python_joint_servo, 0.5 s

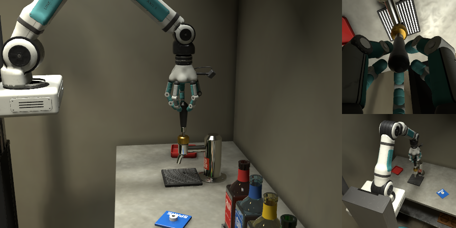R joints 4 27 104 0 48 165, 589 -33 279, 0 0 -100, -98 -19 -1, 40, tips 0 -28 147, 27 -8 147, 16 23 146, -17 23 147, -26 -9 147. Torso joints 786. Camera 264 -1392 623, 19 95 -26, 98 -20 0
arm.servo_j([0.067, 0.479, 1.811, 0.008, 0.846, 2.874])
arm.gripper.move(0.040)
arm.move_thumb(0.000, -0.028, 0.147)
arm.move_index(0.027, -0.008, 0.147)
arm.move_middle(0.016, 0.023, 0.146)
arm.move_ring(-0.017, 0.023, 0.147)
arm.move_little(-0.026, -0.009, 0.147)
torso.move(0.786)

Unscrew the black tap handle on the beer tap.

arm.servo_j([0.066, 0.479, 1.810, 0.005, 0.849, 2.948])
arm.gripper.move(0.033)
arm.move_thumb(0.000, -0.023, 0.147)
arm.move_index(0.022, -0.007, 0.147)
arm.move_middle(0.014, 0.019, 0.146)
arm.move_ring(-0.014, 0.019, 0.147)
arm.move_little(-0.022, -0.007, 0.147)
